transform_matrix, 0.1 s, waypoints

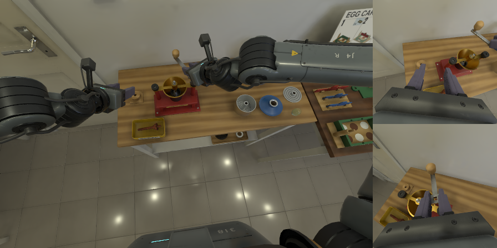R 574 -63 1036, 67 38 -64, 50 -87 0, 21. L 513 172 1041, 65 -26 -72, -37 -93 0, 47. Base. Camera 212 -7 1490, 31 -4 -95, -13 -99 0
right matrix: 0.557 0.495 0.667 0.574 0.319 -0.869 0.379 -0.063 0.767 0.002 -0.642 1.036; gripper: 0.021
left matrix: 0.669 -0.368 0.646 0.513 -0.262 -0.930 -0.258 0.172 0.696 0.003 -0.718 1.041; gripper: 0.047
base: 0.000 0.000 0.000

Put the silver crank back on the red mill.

right matrix: 0.543 0.534 0.647 0.559 0.338 -0.845 0.414 -0.008 0.768 -0.006 -0.640 1.039; gripper: 0.000
left matrix: 0.668 -0.368 0.646 0.514 -0.262 -0.930 -0.259 0.172 0.696 0.003 -0.718 1.041
